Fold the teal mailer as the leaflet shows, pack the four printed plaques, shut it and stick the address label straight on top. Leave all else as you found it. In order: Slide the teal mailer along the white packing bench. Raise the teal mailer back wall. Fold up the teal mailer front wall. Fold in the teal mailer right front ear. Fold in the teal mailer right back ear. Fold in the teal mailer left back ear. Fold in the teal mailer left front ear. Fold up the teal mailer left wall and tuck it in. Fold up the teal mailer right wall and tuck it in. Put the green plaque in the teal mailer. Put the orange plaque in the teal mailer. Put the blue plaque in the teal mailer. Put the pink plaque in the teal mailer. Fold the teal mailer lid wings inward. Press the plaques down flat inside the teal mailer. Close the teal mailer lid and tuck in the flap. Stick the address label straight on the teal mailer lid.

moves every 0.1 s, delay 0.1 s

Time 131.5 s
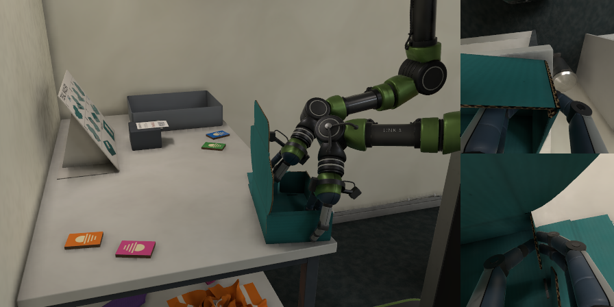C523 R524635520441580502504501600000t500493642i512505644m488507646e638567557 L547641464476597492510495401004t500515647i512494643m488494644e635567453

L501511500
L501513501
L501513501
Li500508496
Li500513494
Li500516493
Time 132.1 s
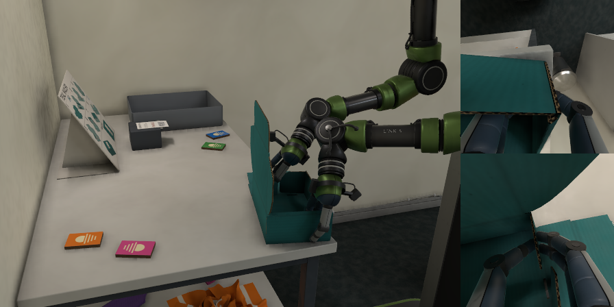C523 R524635520440580502504501600000t500493642i512505644m488507646e638567557 L547642464475597492510494401002t500514646i512494642m488494643e635567453

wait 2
R503512501t500513494i500489496m500487495 Li500517492
R503507501500500498500t500501500i500499500m500499500
R503500501500500499500t500499500i500501500m500501500
R502487500500500501500t500498499i500502499m500502499
R504473500500498501500t500497499i500503499m500503499
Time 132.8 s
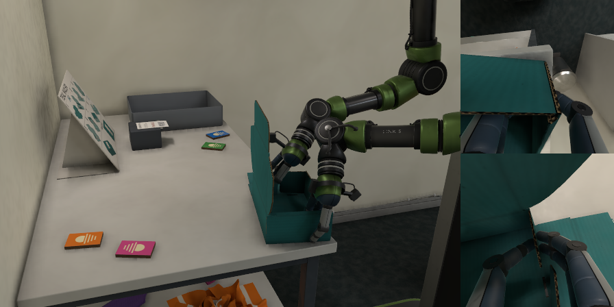C523 R525635520441581502504501600001t500490643i512507645m488510646e639567557 L547642464476597492510494401002t500514646i512495642m488494643e635567453

R507465500501495500500t500491501i500510501m500510500 L502512501
R509466501504485497500t500487502i500514501m500513500
R507473502507473494500t500490502i500512501
R504483503511461491500i500507501
R502489503513453490500t500498501m500502501
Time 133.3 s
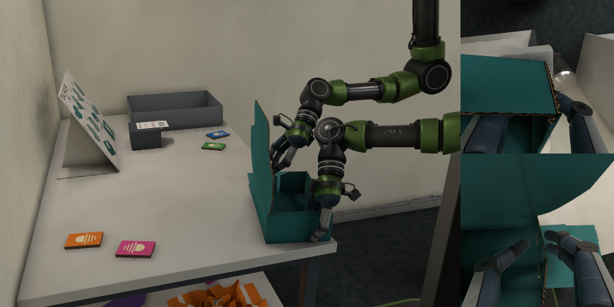C523 R529622520446584492477494597027t500478645i512521646m488522646e639567555 L547642464476597492510494401002t500514646i512495642m488494643e635567453

R501493502516449491500
R502494502517447493500i500501500
R502495501518448499500t500499500
R503495501519450504500
R504495501519452512500
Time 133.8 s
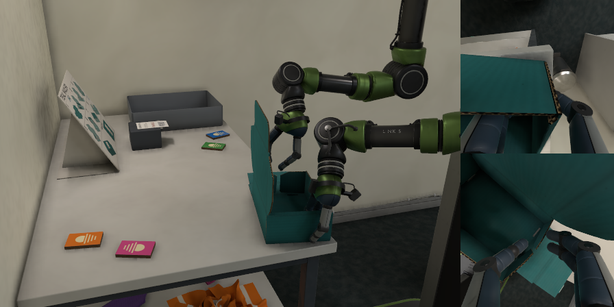C523 R530619521462590480417476551030t500476645i512523646m488523647e622569552 L547642464476597492510494401002t500514646i512495642m488494643e635567453

R505495501519452518500
R505495500519450521500
R505496501520447520500
R504495501521446516500
R503495501521445511500
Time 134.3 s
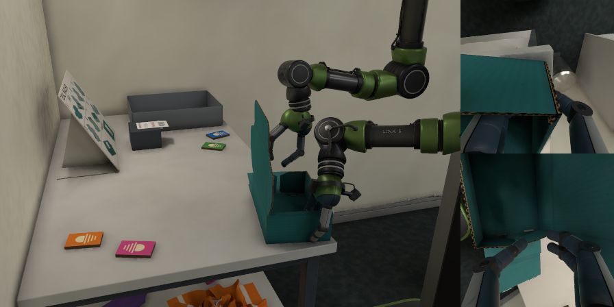C523 R532617521455585473419448473030t500476645i512523646m488523647e625568554 L547642464476597492510494401002t500514646i512495642m488494643e635567453

R503495501518447506500
R502495500515448503500
R501495500510449507500
R499496498503450512500
R497499489494457512500
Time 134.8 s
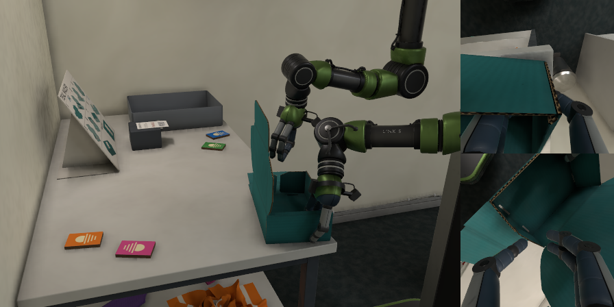C523 R533615521470587460471452417030t500476645i512523646m488523647e625568554 L547642464476597492510494401002t500514646i512495642m488494643e635567453

R495503476486466509500
R491508458478478502500
R489512444472487495500
R488515436469493491500
R489516433469496490500
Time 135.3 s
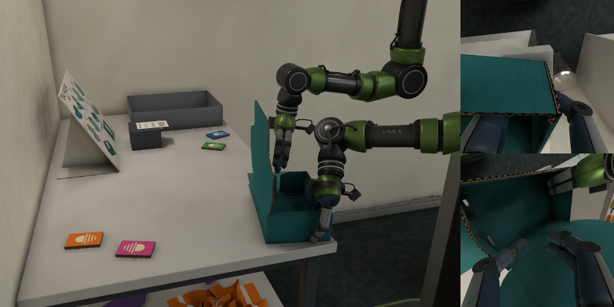C523 R530618502487568428500427432030t500476645i512523646m488523647e620569552 L547642464476597492510494401002t500514646i512495642m488494643e635567453

R493517434471498493500
R496518437474499496500
R499519441478500498500
R501520446482500500500
R502520457487500500500 L502513501
